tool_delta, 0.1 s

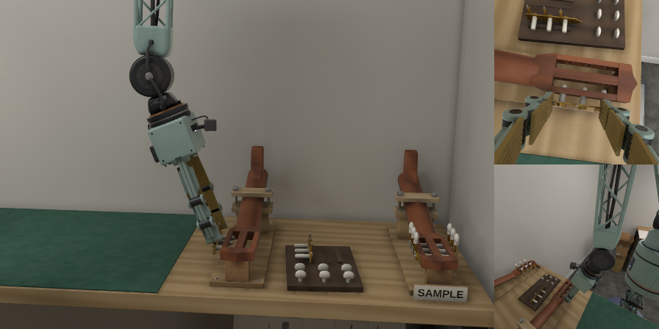R -68 414 1360, 37 93 -4, -10 0 -99, 74. Camera 513, 0 20 98, 100 -1 0

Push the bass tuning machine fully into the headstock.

R509500504500500500490
